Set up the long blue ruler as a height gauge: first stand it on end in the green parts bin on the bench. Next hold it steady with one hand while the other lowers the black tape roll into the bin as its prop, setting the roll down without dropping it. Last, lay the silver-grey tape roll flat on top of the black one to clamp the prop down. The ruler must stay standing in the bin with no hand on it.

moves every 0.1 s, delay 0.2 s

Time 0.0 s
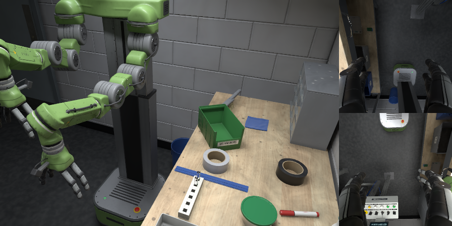C531 R376622429500600500592500462126t518426647i518574647m482574647r482426647e379582503 L416659400500600500408500538126t518574647i518426647m482426647r482574647e445612471

R500499502 L500499502
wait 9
R499497503 L500496502
R499490503e499491498 L500489502e499489498
R500481503e499482498 L500480502e499481498
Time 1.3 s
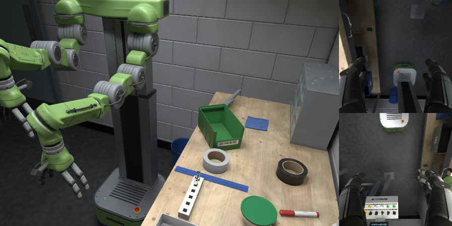C531 R376622428500600500592500462126t518426647i518574647m482574647r482426647e379582503 L416659400500600500408500538126t518574647i518426647m482426647r482574647e445612470

R500473502e499476497 L500473503e499475498
R500473503e499475497 L501473504e499475498
R500475503e499477498 L500476503e499475498
R500483503e499483498 L500483502e499479498
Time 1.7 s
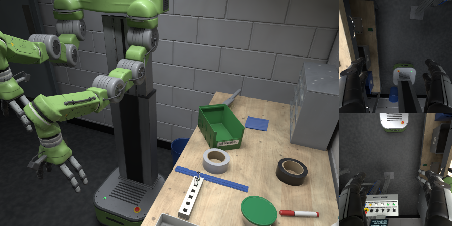C531 R376614428500600500592500462126t518426647i518574647m482574647r482426647e379576503 L416651400500600500408500538126t518574647i518426647m482426647r482574647e445606470

R499492502e499491498 L500491502e499487498
hold
hold
R500499502
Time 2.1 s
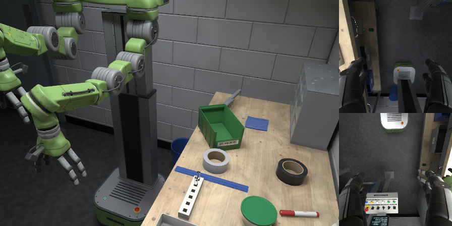C531 R376608429500600500592500462126t518426647i518574647m482574647r482426647e379569503 L416645400500600500408500538126t518574647i518426647m482426647r482574647e445598470

hold
Rt500503500i500498500m500498500r500502500 L502499503t500497500i500503500m500503500r500497500
Rt500508500i500492500m500492500r500508500 L508500506500497500500t500492500i500509500m500509500r500491500
R500499503500500501500t500512500i500488500m500488500r500512500 L517502510500493500500t500488500i500512500m500512500r500488500
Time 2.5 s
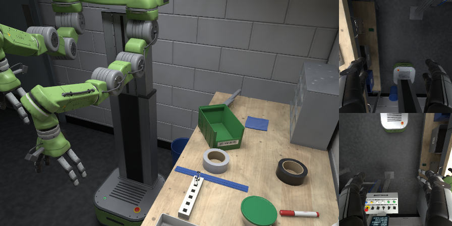C531 R376608428500600500592500462126t518426647i518574647m482574647r482426647e379569503 L416645400500600500408500538126t518574647i518426647m482426647r482574647e445598471

R501497503500498507500t500510500i500489500m500489500r500511500 L527504516501489499500t500489500i500511500m500511500r500489500
R503494503501495515500t500508500i500489500m500489500r500511500e517500496 L534506520501487499500t500492500i500511500m500511500r500489500
R505491505501492524500t500506500i500489500m500489500r500511500 L538506522501485500500t500494500i500511500m500511500r500489500
R506489506502490529500t500505500i500489500m500489500r500511500 L540506523501485500500t500495500i500511500m500511500r500489500
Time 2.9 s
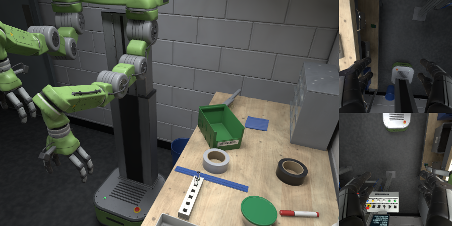C531 R376607429494600500593506463106t518439647i518561647m482561647r482439647e380568503 L424647404500600500404500528105t518561647i518439647m482439647r482561647e449602474

R507489508502490532500t500506500i500489500m500489500r500511500e533509502 L541507524502485499500t500494500i500511500m500511500r500489500
R506489509502490532500t500507500i500489500m500489500r500511500 L540507524502485499500t500493499i500511495m500511495r500489495
R505493510502491532500t500508500i500489500m500489500r500511500e531525506 L539508523501484499500t500492500i500511491m500511491r500489491
R504494511503491532500t500508500i500489500m500489500r500511500e528528508 L538507522501484499500t500492499i500512485m500512485r500488485
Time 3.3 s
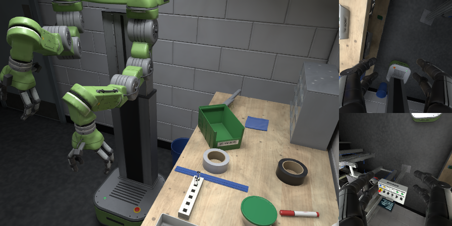C531 R377603430456590500587543476085t518447647i518547647m482547647r482453647e392568504 L441650412500600501400500507084t518553647i518453647m482453647r482547647e458610482

R505497512504491533500t500509500i500488500m500488500r500512500e526534509 L538507523501485499500t500491495i500510488m500510488r500490488
R506497513504492533500t500509500i500488500m500488500r500512500e523532512 L539506523501485499500t500491492i500504493m500504493r500496493
R508501513504492533500t500509500i500494500m500494500r500506500 L539507524500485500500t500491489i500503498m500503498r500497498
R510502512504493533500t500511499i500494499m500494499r500506499e517536513 L539507523500485500500t500490491i500500499m500500499r500500499
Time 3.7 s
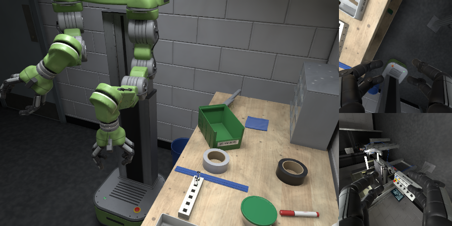C531 R379600434422562495562578489061t518457647i518534647m482534647r482466647e403579508 L457653421500600501401500485057t518542644i518468632m482468632r482532632e466615492

R511505512505494533500t500512499e514537513 L538508524501485499500t500489498i500510496m500510496r500490496
R511507511505494533500t500504499i500491498m500491498r500509498e510534513 L538508523501484499500t500503503i500501500m500501500r500499500
R511508509504494533500t500513496i500476492m500476492r500524492 L538508523501484499500t500502498
R512511509504495533500t500503501i500500501m500500501r500500501 L538509523500484499500t500500494
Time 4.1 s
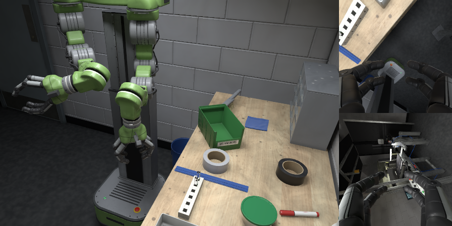C531 R383600438403522490523597500040t518471646i518527646m482527646r482473646e410594514 L473656430499600501406500465040t518529635i518473629m482473629r482527629e473620501

R513513509504496533500t500509499i500492498m500492498r500508498 L538509523500485499500t500492495i500509496m500509496r500490496
R513515509504496534500t500497502i500513504m500513504r500487504 L538511524500485499500t500501499i500499500m500499500r500501500
R514517509504495534500 L537511523500484500500t500500499
R514517509504495533500 L537511523500483500500
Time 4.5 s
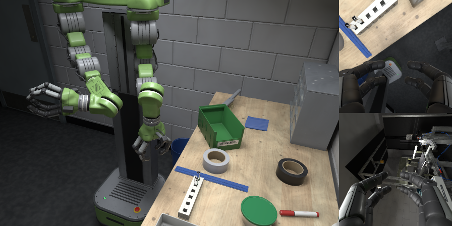C531 R388603441404479483477597506022t518478645i518516644m482516644r482484644e412605519 L489660439499600500417500445037t518528631i518475629m482475629r482525629e477624509

R513518509504496533500e489532509 L537513523501483499500e506487518
R512518509504496533500r500499500e487530509 L536515522501483499500
R512518510505496533500 L534519520500482499500e504495514
R513518510505496533500 L531524520500481499500e504509510
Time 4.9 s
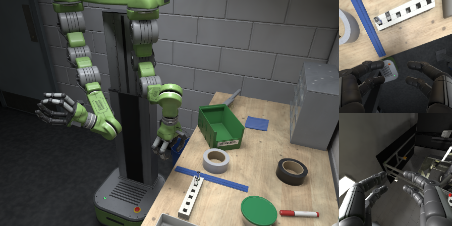C531 R395609443425439475435576509035t518474646i518526647m482526647r482474647e410618523 L505665447499600501432500427043t518530631i518470631m482470631r482530631e481626516

R514516510505497533500 L525525516500482499500
R514516510505497533500 L518526512500485499500
R514515510504497532500 L512521508499489499500
R514516510504497531500 L508517506499492499500
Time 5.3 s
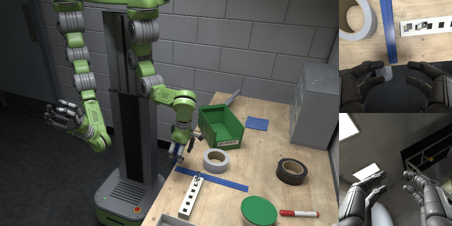C531 R402615446460415465408539510036t518474646i518526647m482526647r482474647e403628528 L516675454499600501453500412044t518530631i518470631m482470631r482530631e482627521

R512514510504498526500 L503509503
R509512509503499520500 L500503502
R505506506501500511500
hold
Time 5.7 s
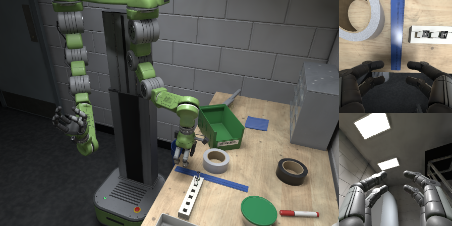C531 R409622449497409458400500508036t518474646i518526647m482526647r482474647e394634536 L519681455500600500462500408044t518530631i518470631m482470631r482530631e483631522

R500499501500500501500
hold
hold
hold
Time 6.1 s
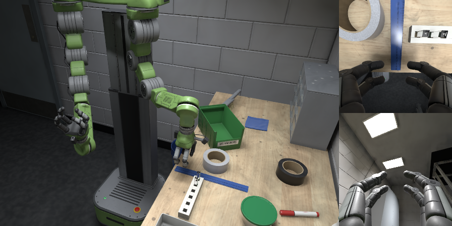C531 R410623450503410457401493508036t518474646i518526647m482526647r482474647e392635538 L519681456500600500461500408044t518530631i518470631m482470631r482530631e483631523

hold
R498498502 L499498502
R498497503 L499498503
hold
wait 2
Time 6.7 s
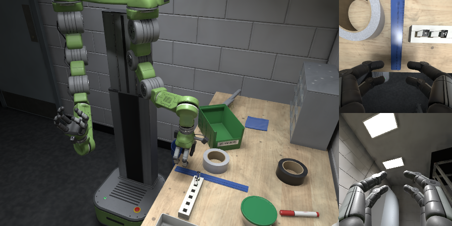C531 R410622450503409458401493508036t518474646i518526647m482526647r482474647e392635538 L519681456500600500461500408044t518530631i518470631m482470631r482530631e482631523

L499512500
L499525500
L498532501
L499529501
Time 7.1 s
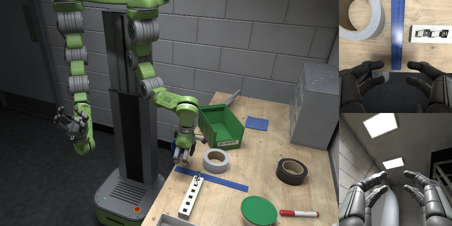C531 R410622450503409458401493508036t518474646i518526647m482526647r482474647e392635539 L519683456500600500461500408044t518530631i518470631m482470631r482530631e482631523

R499499502 L499524501
L499518501
L499513501
L499510502
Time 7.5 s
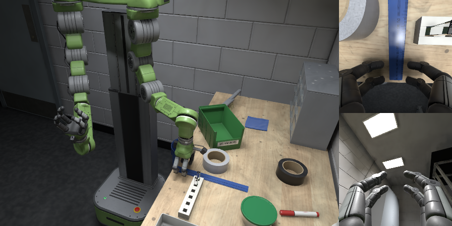C531 R410623450503410457401493508036t518474646i518526647m482526647r482474647e392635539 L519695456500600500461500408044t518530631i518470631m482470631r482530631e482636523

hold
hold
hold
L499503502t500496500i500502501m500502501r500498501
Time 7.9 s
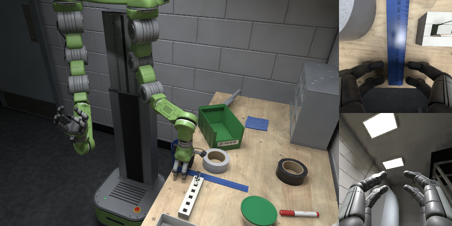C531 R409622451503409458401493508036t518474646i518526647m482526647r482474647e392635539 L519698456500600500461500408043t518530630i518470630m482470630r482530630e482637523

L499502502t500494500i500504501m500504501r500496501
hold
L499502502i500505500m500505500r500495500
Lt500499500i500505500m500505500r500495500
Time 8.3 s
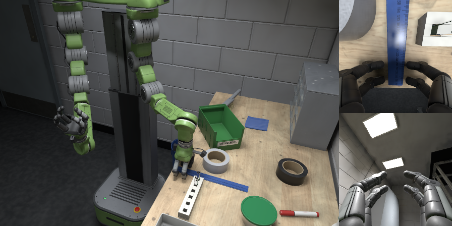C531 R410622450503409458401493508036t518474646i518526647m482526647r482474647e392635539 L519698455500600500461500408039t518526630i518471630m482471630r482529630e482637523

Lt500499500
Lt500498501i500504501m500504501r500496501
Li500504501m500504501r500496501
L499500502t500497501i500499501m500499501r500501501
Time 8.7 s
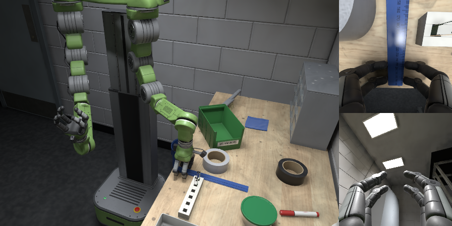C531 R410622450503410458401493508036t518474646i518526647m482526647r482474647e392635539 L519698455500600500461500408031t518524630i518477630m482477630r482523630e482637523

L499492502t500498498i500505498m500505498r500495498
L499482502500499500500
L500466498500495498500t500497498i500507497m500507497r500493497
R501499503500499501500 L500456495500490497500i500506498m500508497r500493497
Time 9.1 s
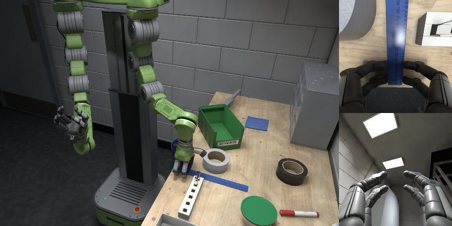C531 R410622450503410458401493508036t518474646i518526647m482526647r482474647e392635539 L519697456500600500461500408028t518522631i518478631m482478631r482522631e482637524

R513500507500498506500e500498503 L501456490500481497500t500497500i500505499m500507498r500493498
R528502512501498513500 L504462487500474497500t500496499i500505499m500505499r500494499
R544505517501497519500 L508469485500470498500t500498502i500501503m500501503r500499503
R554509520501496523500 L511475485500470499500t500497502i500502503m500501503r500498503
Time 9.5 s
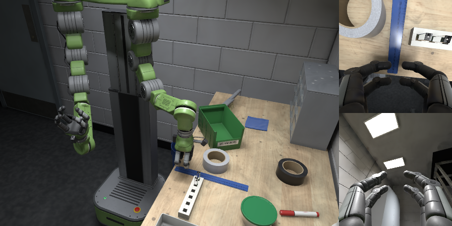C531 R412622451507410457401490507036t518474646i518526647m482526647r482474647e392635539 L519682453503600499475500403018t518519629i518485628m482485628r482515628e482632522

R558511522500495525500 L512477486500470500500t500497501i500502502m500502502r500498502
R558514522499495525500 L511478488500470500500t500495501i500504501m500504501r500496501
R557517522499495524500 L510479490499470500500t500495500i500505500m500505500r500495500
R557518522498495524500 L509480492499470499500t500495500i500505500m500505500r500495500
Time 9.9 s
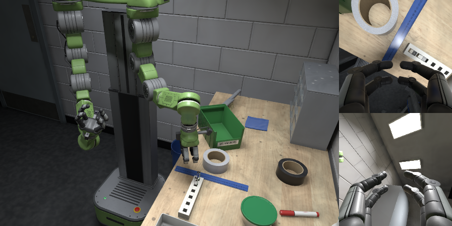C531 R433626458534417457408461502036t518474646i518526647m482526647r482474647e392636547 L523671447505600501517501401011t518515631i518488631m482487630r482512630e486627513

R557518522498495524500 L509482495499469499500t500496500i500505500m500505500r500495500
R557519521497495524500 L510484498499469500500t500496500i500504500m500504500r500496500
R558520520497495524500 L510486501498470500500t500496500i500503500
R558520519497495524500 L509487504498470500500t500496497i500507496m500507496r500493496
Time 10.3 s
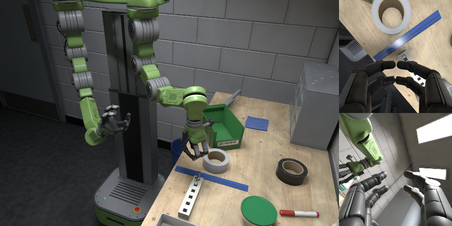C531 R458634466562432461425433497036t518474646i518526647m482526647r482474647e393636551 L527664443505600502557499418000t518509631i518493631m482493631r482507631e490624507

R558520518498496524500 L508488506498470501500t500493495i500512492m500512492r500488492
R558519518498496524500 L508488508498470502500t500497498i500506497m500506497r500494497
R559518516497496524500 L507489510499471502500t500499499i500504498m500504498r500496498
R560517514497495524500 L507490511499473501500i500503498
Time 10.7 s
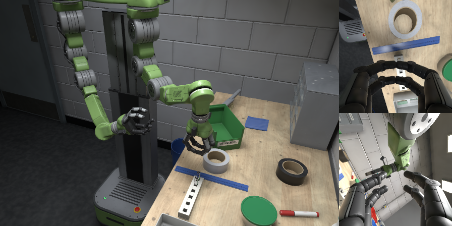C531 R482643473583455467451413496036t518474646i518526647m482526647r482474647e396634552 L531659443503600501586498450000t518506630i518495630m482494631r482506631e493622506

R560515510497496524500 L506493510499478501500t500499499i500503498m500503498r500496498
R558512506497496522500e527483486 L505494508499483501500r500497498
R548507502498497518500e526487486 L502497505500491501500
R535504500498498513500e521492489
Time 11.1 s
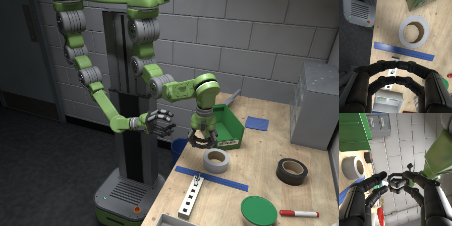C531 R507651478595482474481402498036t518474646i518526647m482526647r482474647e404628549 L534655447501600500599499485000t518508631i518495631m482494631r482506631e494621507

R519501500e512495494 L499499501500500500500t500499499
R506500501500500503500e505498497 Li500502498m500503498
R500498501 Lr500497498
hold
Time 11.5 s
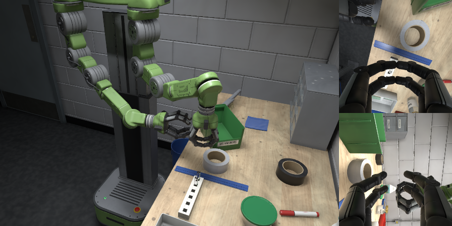C531 R523654478597499477499400501036t518474646i518526647m482526647r482474647e412625545 L535654448500600500600500494000t518508631i518495631m482494631r482506631e495620508

R500501503 L499500502500501500500t500499499m500502498r500498498
R500513510 L497503503500507500500t500505500i500495500m500496499r500505499
R501528519 L495507504500514500500t500515502i500483501m500483501r500517501e495499505
R501542529 L492512505500522500500t500522501i500475501m500476501r500524501e492496509
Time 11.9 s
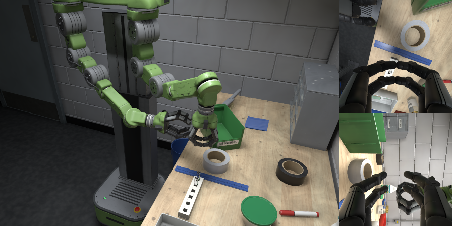C531 R523654478597500477500400500036t518474646i518526647m482526647r482474647e412625545 L535654448500600500600500493000t518508630i518495630m482493630r482506631e495620508

R501548533e500514507 L490515506500527500500r500521500e491496511
R500545531e505505503 L488517507500530500500r500512499e491501511
R500533523 L489517507500530500500
R500519513 L489518506500531500500r500501500
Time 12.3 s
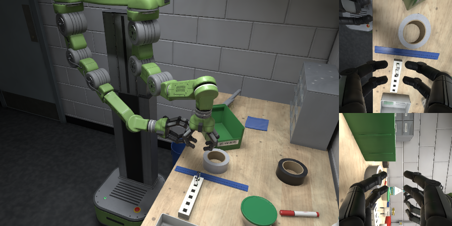C531 R524669488597500477500400500036t518474646i518526647m482526647r482474647e413632548 L532659449500600500594500466038t518528632i518474631m482473631r482527631e492619511

R500507505 L489518505499531500500
L489518506499531500500m500500499
L489518507500530500500t500499499i500501499m500501499r500499500
L489517507500530500500
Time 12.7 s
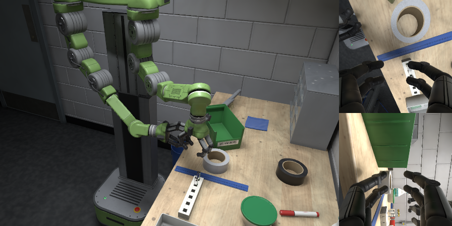C531 R524679493597500476500400500036t518474646i518526647m482526647r482474647e415633549 L528667451500600500570500429046t518531631i518469631m482469631r482531630e488621515

L490517506500531500500m500501500
L490518506499531500500
L490518506499531500500
L491518505500530500500
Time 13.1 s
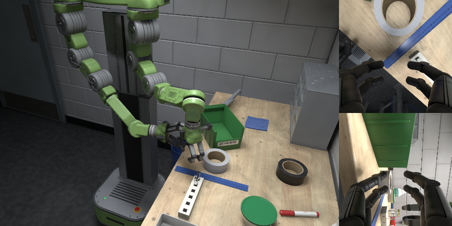C531 R524679493597500477500400500036t518474646i518526647m482526647r482474647e415633549 L524674453500600500534500406044t518530630i518470630m482470630r482530630e485624519

L492518505500530500500
L493518504500530500500
L495518504499527500500
L497521503499518500500
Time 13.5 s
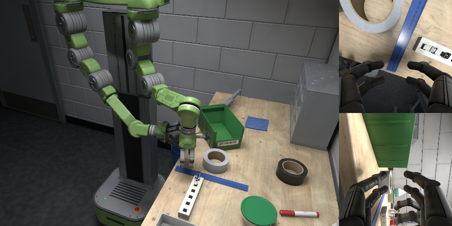C531 R524679493597500477500400500036t518474646i518526647m482526647r482474647e415633549 L520682455500600500490500400044t518530630i518470630m482470630r482530630e483626522

L498525502499509500500
L499524501500503500500
L499520501
L500514501
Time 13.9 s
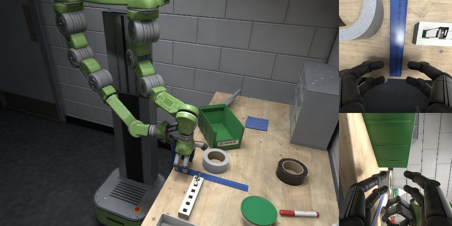C531 R524679493597500477500400500036t518474646i518526647m482526647r482474647e415633549 L519691456500600500463500407044t518530630i518470630m482470630r482530630e482628523

L499509501
L499505502
R499499502
Li500500501
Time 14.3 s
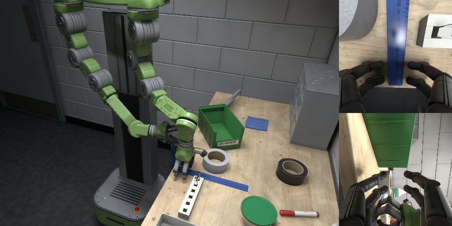C531 R524679493597500477500400500036t518474646i518526647m482526647r482474647e415633549 L519698456500600501463500407044t518530630i518470630m482470630r482530630e482631523

Li500499501r500500501
Lm500499501
hold
R500500500
R501500500 Li500499501
Lm500499501r500500501
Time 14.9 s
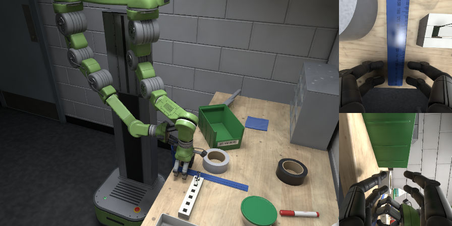C531 R524679494597500477500400500036t518474646i518526647m482526647r482474647e415633549 L519698456500600500463500407044t518530630i518470630m482470630r482530630e482631523

hold
R499500501
hold
Lt500494501i500504501m500505501r500495501
Lm500505500r500495500
Lt500495500i500505500m500505500r500495500
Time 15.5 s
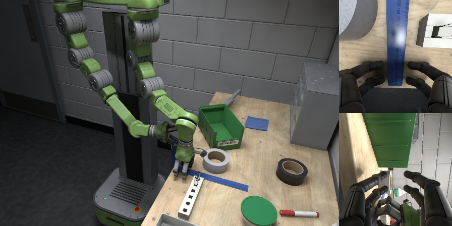C531 R524679493597500477500400500036t518474646i518526647m482526647r482474647e416633548 L519698456500600500463500407044t518530630i518470630m482470630r482530630e482631523

Li500505500m500505500r500495500
Li500505500m500505500r500495500
Lt500498500i500505500m500505500r500495500
Lt500498500i500505500m500505500r500495500
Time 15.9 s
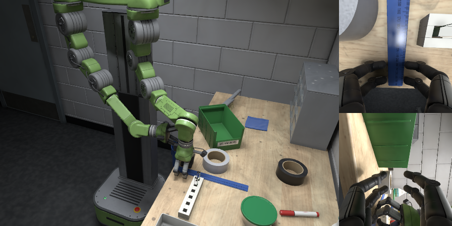C531 R524679493597500477500400500036t518474646i518526647m482526647r482474647e416633548 L519698456500600500463500407033t518524630i518475630m482475630r482525630e482631523

Lt500497500i500499500m500499500r500501500
Lt500498499i500505498m500506498r500494498
hold
Li500506498
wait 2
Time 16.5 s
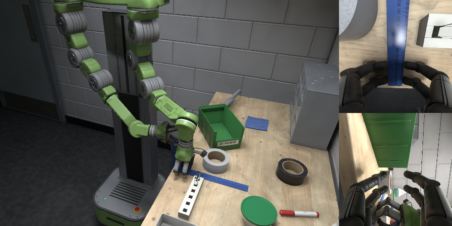C531 R524679493597500477500400500036t518474646i518526647m482526647r482474647e416633548 L519698456500600500463500407028t518523630i518478630m482478630r482522630e482631523

L499494501r500494498
L499485501t500497499i500506498m500507498r500493498
L500470499500498499500i500507498m500507497r500492497
L500460497500494498500t500496498i500507497m500508497r500491496
L501456491499485496500i500508496m500509496r500490495
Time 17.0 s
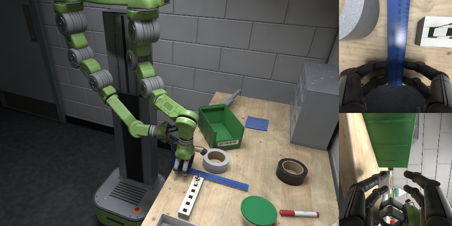C531 R524679493597500477500400500036t518474646i518526647m482526647r482474647e416633548 L519694456500600500463500407028t518523630i518479630m482479630r482522631e482630523

L503459487499476496500t500495497i500509496r500489495
L507466485500470497500t500494497i500510496m500510496r500488495
L510474486501469499500i500511495m500511495r500487494
L511478486501469499500t500493497m500512495
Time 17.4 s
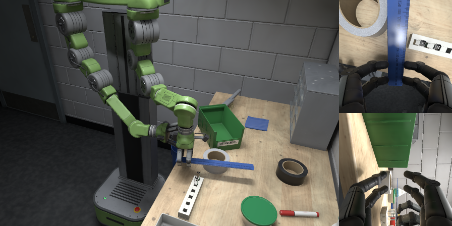C531 R524679493597500477500400500036t518474646i518526647m482526647r482474647e416633548 L520678451505600499487500401028t518523630i518479630m482479630r482522630e482625521

L512479488500469499500t500493496i500513494m500513494r500486493
L510479490499469499500t500492496r500485493
L509479492498469499500i500514493m500515493r500484492
L509481495498470499500
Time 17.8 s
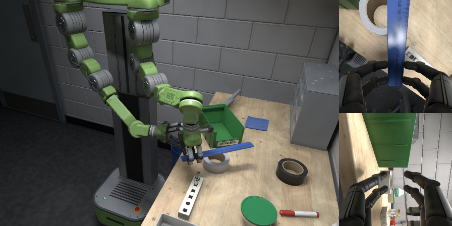C531 R524679493597500477500400500036t518474646i518526647m482526647r482474647e416633548 L525669446505600502531501405028t518523630i518479630m482479630r482522630e487622513

L509484497499470499500t500490495i500516492m500516492r500483491
L509486500499470500500
R499497499 L509487502499470500500t500489494i500517491m500518491r500481490
R497484491e491504502 L509488505498469501500
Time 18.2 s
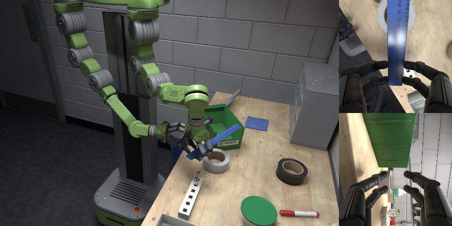C531 R524679493597500477500400500036t518474646i518526647m482526647r482474647e416633548 L529662443505600503569498427028t518523630i518479630m482479630r482522630e490619508

R494469482e488501501 L508489508498469501500t500488494i500519490m500519490r500480489e506496501
R491455473e493500500 L507490510498470502500t500488493i500520489m500520489r500479488e505493504
R490449468e494498497 L506490511498473502500e504491505
R498458472e494499496 L505494510499478502500t500487492i500521488m500521488r500477487e503494505
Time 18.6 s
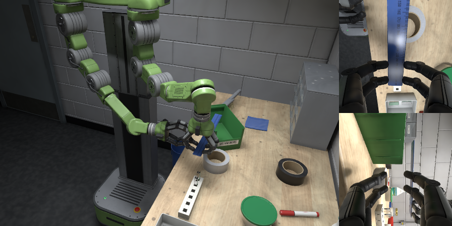C531 R523671488597500477500400500036t518474646i518526647m482526647r482474647e413634549 L533658445503600502593498464028t518523630i518479630m482479630r482522630e492618507

R506470481 L504495507499483501500e502494503
R508484491 L503497505500490501500t500486492i500522487m500523487r500476486
R504493497 Li500523486m500524486
Lt500485492i500524486r500475485
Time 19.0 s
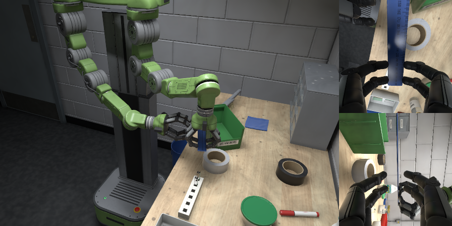C531 R523655477597500477500400500036t518474646i518526647m482526647r482474647e411633546 L535656448500600500600500493028t518523630i518479630m482479630r482522630e493615509

Lt500484491i500525485m500525485r500474484
hold
Lt500483490i500526484m500526484r500473483
R499499502
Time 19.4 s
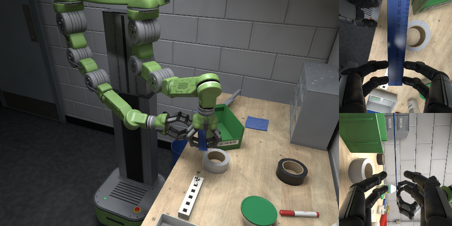C531 R523655477597500477500400500036t518474646i518526647m482526647r482474647e412631545 L535655448500600500600500494028t518522630i518479630m482479630r482522630e493614509

Re505478496 Lt500482489i500527482m500527482r500471481
R499499502
Li500528481m500529481r500470480
R499499502 Lt500481488i500529481
